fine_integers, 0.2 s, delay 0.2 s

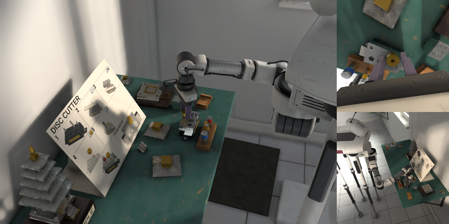R 667 -141 71, 0 0 -100, 81 -59 0, 38. Base. Camera 80 832 1021, 43 -63 -64, -84 -55 -3
66679,-14133,7143,27988,14237,-2,3822,0,0,0

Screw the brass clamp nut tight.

66674,-14133,7099,24507,19634,8,4322,11,1,1
